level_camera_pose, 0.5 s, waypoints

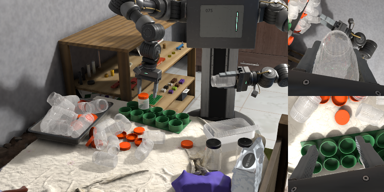R -20 710 1489, -11 99 -1, -89 -10 44, 68. L 314 655 1470, -100 0 -6, 2 -96 -29, 53. Base. Camera 923, -2 44 90, 100 5 0
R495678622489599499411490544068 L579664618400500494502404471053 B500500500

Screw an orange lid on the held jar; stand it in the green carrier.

R483692624495600499400495507068 L578664618400500494502404471044
